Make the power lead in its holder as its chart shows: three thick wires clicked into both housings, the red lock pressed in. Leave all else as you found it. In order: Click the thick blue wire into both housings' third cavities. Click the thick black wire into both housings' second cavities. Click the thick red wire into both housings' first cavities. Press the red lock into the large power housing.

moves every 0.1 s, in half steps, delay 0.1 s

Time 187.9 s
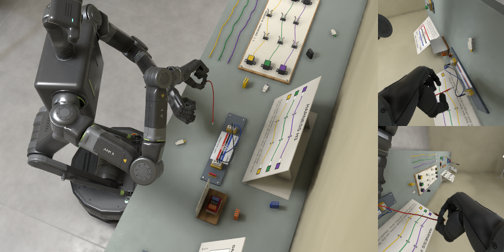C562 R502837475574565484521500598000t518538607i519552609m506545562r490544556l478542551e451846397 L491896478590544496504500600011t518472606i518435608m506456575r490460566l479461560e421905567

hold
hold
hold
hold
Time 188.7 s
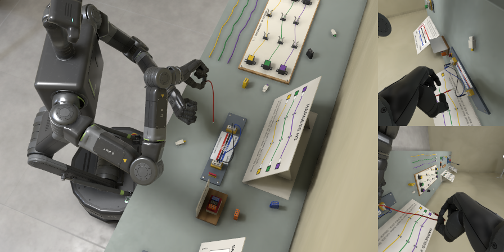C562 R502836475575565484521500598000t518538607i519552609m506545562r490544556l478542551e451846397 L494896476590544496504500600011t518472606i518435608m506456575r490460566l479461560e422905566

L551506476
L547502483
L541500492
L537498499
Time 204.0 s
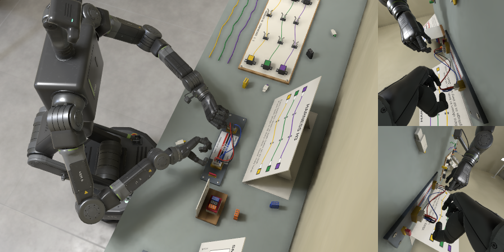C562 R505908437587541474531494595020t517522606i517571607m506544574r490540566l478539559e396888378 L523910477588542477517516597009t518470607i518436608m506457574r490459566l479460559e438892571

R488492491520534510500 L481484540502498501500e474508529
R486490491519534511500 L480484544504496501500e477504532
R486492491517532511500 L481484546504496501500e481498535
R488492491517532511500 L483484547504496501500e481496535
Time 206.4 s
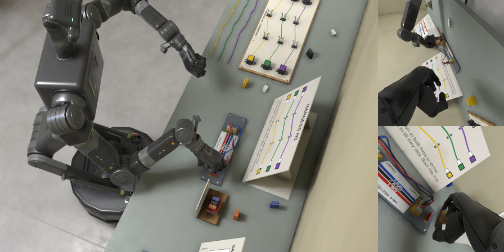C562 R505911424496596471596495471020t517522606i517571607m506544574r490540566l478539559e420904420 L502893530587550495505501600008t517470607i518436608m506457574r490460566l478461560e413874615

R506540496508510503500 L492492516
R501540498 L493494512502498501500
R499526497500500500500
hold
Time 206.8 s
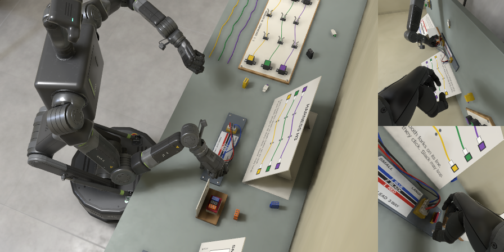C562 R506920423491597478593500462020t517522606i517571607m506544574r490540566l478539559e420904421 L501892534586550497504500600008t517470607i518436608m506457574r490460566l478461560e411870618

hold
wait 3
R500500496 L500498496
hold
hold
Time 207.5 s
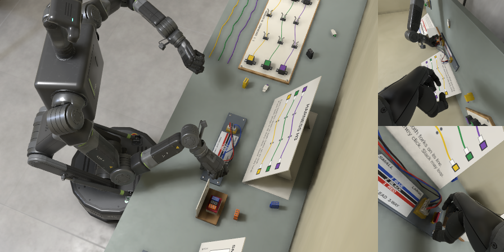C562 R507921423491597477593500462020t517522606i517571607m506544574r490540566l478539559e419904421 L501892534587550497504500600008t517470607i518436608m506457574r490460566l478461560e411870618

hold
R495508496
R493516495
R495520496
R499518497
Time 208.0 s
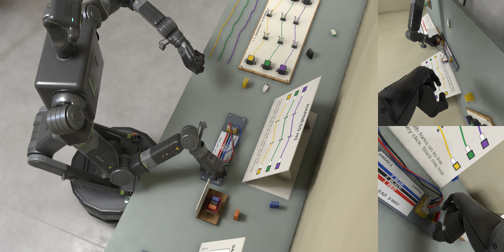C562 R506923422491597477593500462020t517522606i517571607m506544574r490540566l478539559e418905421 L501892534586550497504500600008t517470607i518436608m506457574r490460566l478461560e411871617

hold
hold
hold
Rt500502500i500497500
Rt500505500i500495500
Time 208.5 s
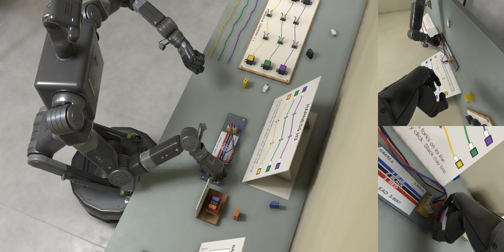C562 R506925422491597477593500462020t517522606i517571607m506544574r490540566l478539559e417905421 L501892534586550497504500600008t517470607i518436608m506457574r490460566l478461560e411871617

hold
Ri500495500
Rt500500499i500498499m500500499
Rt500504498i501494497m500500497r500500498l501500498
Rt501509496i502491495r500500497
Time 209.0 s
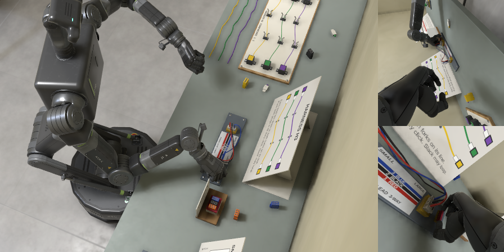C562 R506925422491597477593500462015t517525607i517567608m506544574r490540566l478539559e417905421 L501892534586550497504500600008t517470607i518436608m506457574r490460566l478461560e411871617

Rt501510497m500500497l501501497
Rt501511497i502489496m500500497r500500497
Rm500500497r500500497l501500498
Rm500500497l500500498
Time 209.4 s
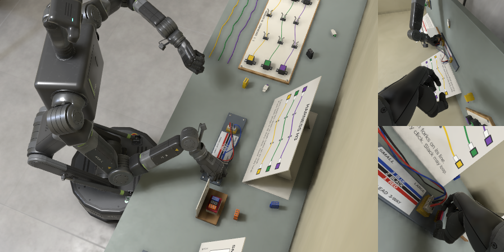C562 R506925422491597477593500462014t517526606i518567607m506544570r490540563l479540556e417905421 L501892534586550497504500600008t517470607i518436608m506457574r490460566l478461560e411871617

Rm500500497r500500497l500500498
hold
R498496499m500500497r500501497l500501498
R498480499
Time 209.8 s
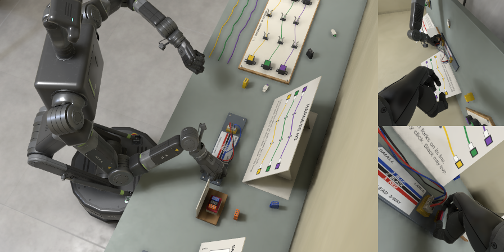C562 R506925422491597477593500462014t517526607i518566608m506544567r490540559l479540554e417905421 L501892534586550497504500600008t517470607i518436608m506457574r490460566l478461560e411871617

R500460500m500500497l500501498
R503450510m500501498r499501499e525482490
R508454520e531478486
R514474531e530482498
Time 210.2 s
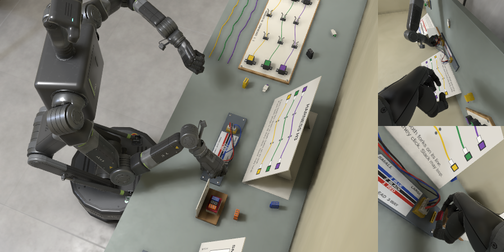C562 R506920422491597477593500462014t517526607i518566608m506544564r490541557l478541552e420904420 L501892534586550497504500600008t517470607i518436608m506457574r490460566l478461560e411871617

R518492539r500501499l500501499e528486506
R515504535e520488503
R509506522e513490500
R503504510e504496500
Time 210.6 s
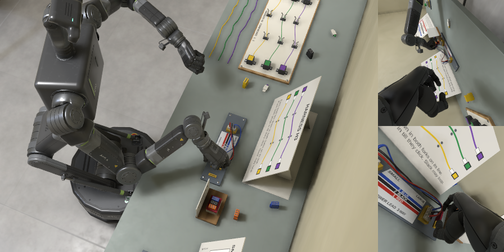C562 R510916430491597477593500462015t517526607i518566608m506545563r490542556l478542551e426900420 L501892534586550497504500600008t517470607i518436608m506457574r490460566l478461560e411871617

R499500502e501500498
hold
hold
R499500497
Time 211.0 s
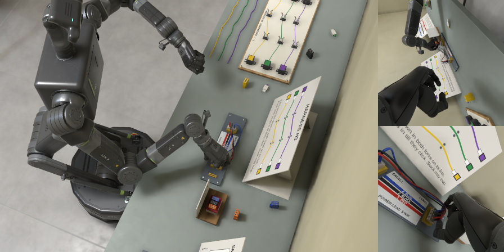C562 R510917432491597477593500462015t517526607i518566608m506545563r490542556l478542551e426900420 L501892534586550497504500600008t517470607i518436608m506457574r490460566l478461560e411871617

R499502497
R499504497
hold
R499504497
hold
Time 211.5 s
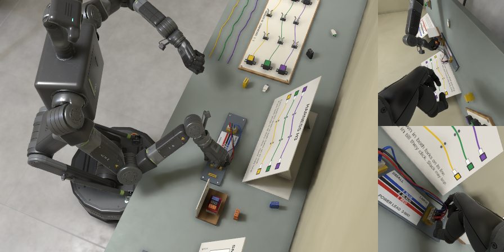C562 R510917431491597477593500462015t517526607i518566608m506545563r490542556l478542551e426900420 L501892534586550497504500600008t517470607i518436608m506457574r490460566l478461560e411871617

R500502500
R500502500
R499502502
hold
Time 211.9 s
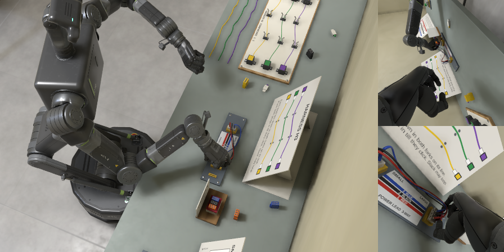C562 R510918431491597477593500462015t517526607i518566608m506545563r490542556l478542551e426900420 L501892534587550497504500600008t517470607i518436608m506457574r490460566l478461560e411871617

hold
hold
R499502497t502516493i503484492r500501500
R499506497t502517492i503483491
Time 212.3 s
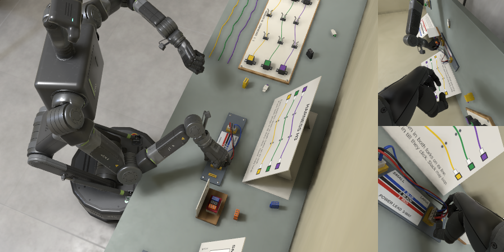C562 R510918432491597477593500462015t517526607i518566608m506545563r490542556l478542551e426900420 L501892534586550497504500600008t517470607i518436608m506457574r490460566l478461560e411871617

R499510497t502518492
R498508499
R498508499
R498510499
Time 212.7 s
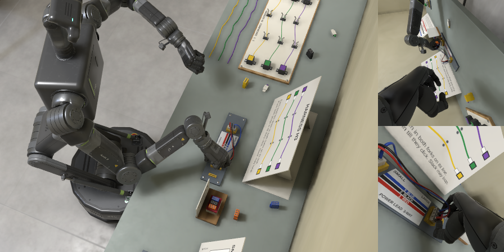C562 R510920432491597477593500462014t517526607i517566608m506545563r490543556l478542551e425900420 L501892534587550497504500600008t517470607i518436608m506457574r490460566l478461560e411871617

R496514499
R496516499
R496518499
R496522499
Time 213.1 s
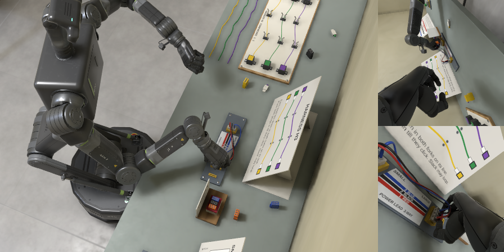C562 R510920432492597477593499462015t517526606i517567607m506545563r490543556l478542551e425901420 L500892534587550497504500600008t517470607i518436608m506457574r490460566l478461560e411871617

hold
hold
hold
hold
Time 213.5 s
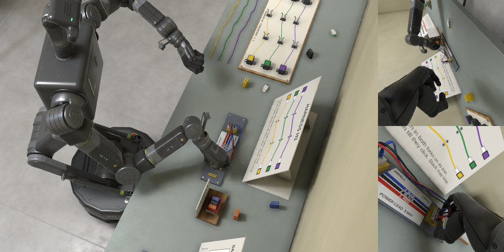C562 R510921432492597477593498462015t516527606i517567607m506545563r490543556l478542551e424901420 L500892534587550497504500600008t517470607i518436608m506457574r490460566l478461560e411871617

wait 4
Ri503482493
R498516499t501511496i502489496
R498506499t500502500i500498500
R499500497t500499500i500501500
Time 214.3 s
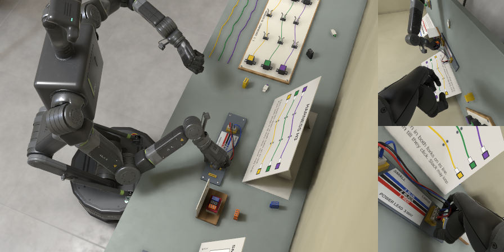C562 R510921432492597477593498462015t516527606i517567607m506545563r490543556l478542551e424901420 L500892534587550497504500600008t517470607i518436608m506457574r490460566l478461560e411871617

Rt500498500i500501500
Rt500497500i500502500
Rt500497500i500503500
R496494494t499494501i499506500m500499503r500499502l500499502
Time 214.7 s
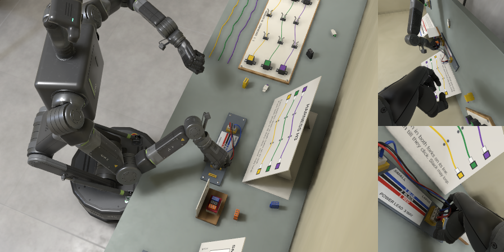C562 R510921432491597477593500462017t516525606i517568607m506545563r490543556l478542551e425901420 L501892534586550497504500600008t517470607i518436608m506457574r490460566l478461560e411871618

R492480482501500498500t500496500i499507501m500499507r500497504l500499503
R484460475504500495500t500497500m500498507r500498506l501498506
R476438478513496494500i500501501m500500506r500499503l500499504
R470426489522492493500m500500505r500500502l500500502
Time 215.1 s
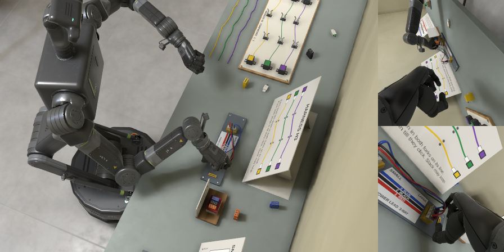C562 R509917429493597478593499462025t516520606i516575607m506543569r490540560l478541554e424901418 L501892534586550497504500600008t517470607i518436608m506457574r490460566l478461560e411871618

R465428496530490494500r500500502l500500502
R461442501534490494500
R465460502534488494500r500500502
R467474503534488494500r500500502l501500501
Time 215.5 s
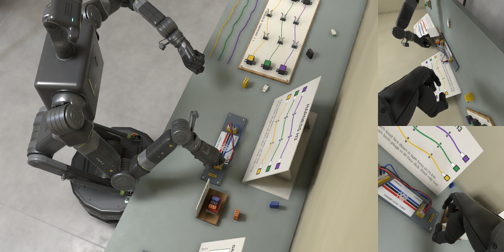C562 R502903429499600498595501469025t516519606i517575608m506543574r490540563l478540557e421901414 L501892534587550497504500600008t517470607i518436608m506457574r490460566l478461560e411871618

R467478503536488494500r500500502
R467478503536490494500r500500502l500500501
R469480503536490494500l500499501e472512500
R469482503534488494500
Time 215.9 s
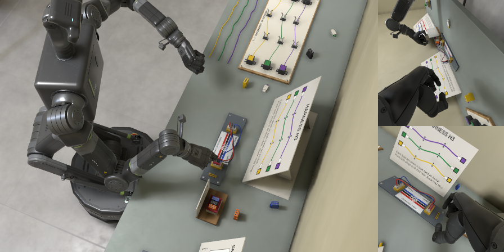C562 R495897430503597523597503477025t516519606i517575608m506543574r490540565l479540558e415905415 L501892534586550497504500600008t517470607i518436608m506457574r490460566l478461560e411871618

R470480502534488494500
R470480502536488494500
R469480503536488494500
R469482503534490494500e471510498
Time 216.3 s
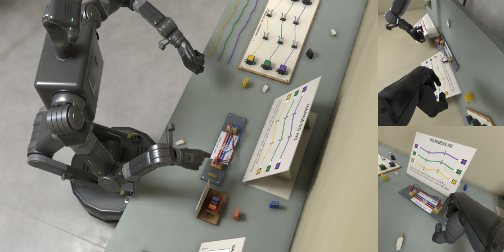C562 R489893432504588547599503486025t516519606i517575608m506543574r490540566l478539559e410907416 L501892534587550497504500600008t517470607i518436608m506457574r490460566l478461560e411871617

R471484502532490495500e469508486
R476486502527490495500e475506493
R482488502520494497500
R489494502513496499500
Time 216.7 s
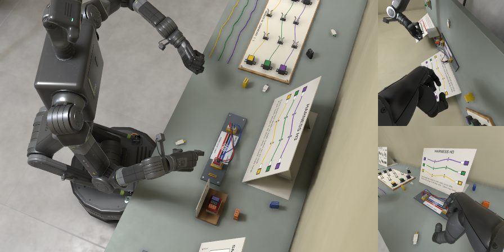C562 R483889434504575566600500494025t516519606i517575608m506543574r490540566l478539559e404909415 L501892534587550497504500600008t517470607i518436608m506457574r490460566l478461560e411871617

R496496500507498498500
hold
hold
hold
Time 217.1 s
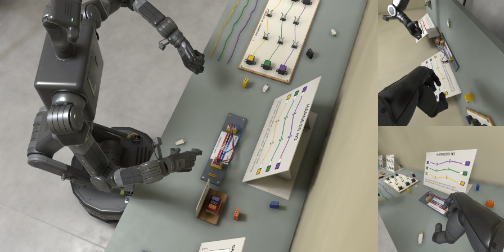C562 R482888434504571571600499495025t516519606i517575608m506543574r490540566l478539559e403910416 L501892534587550497504500600008t517470607i518436608m506457574r490460566l478461560e411871617

hold
R500500500
hold
R502500501
hold
R500500500
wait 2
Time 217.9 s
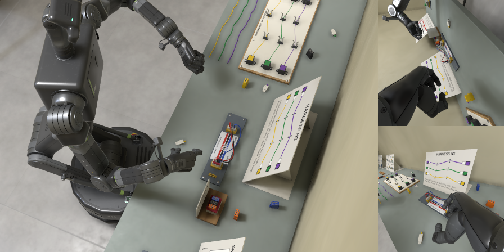C562 R482888434504571571600499495025t516519606i517575608m506543574r490540566l478539559e403910416 L501892534587550497504500600008t517470607i518436608m506457574r490460566l478461560e411871617

hold
hold
hold
hold
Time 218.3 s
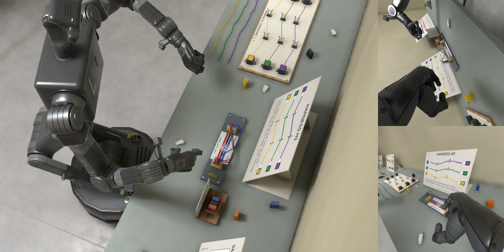C562 R482889434504571571600499495025t516519606i517575608m506543574r490540566l478539559e403910416 L501892534587550497504500600008t517470607i518436608m506457574r490460566l478461560e411871617

hold
hold
hold
hold
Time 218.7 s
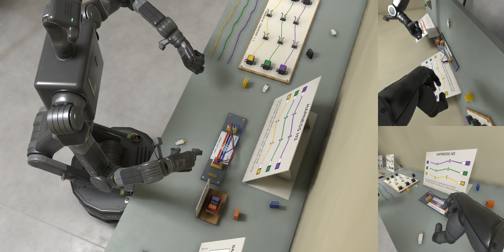C562 R482889434504571571600499495025t516519606i517575608m506543574r490540566l478539559e403910416 L501892534587550497504500600008t517470607i518436608m506457574r490460566l478461560e411871617

done
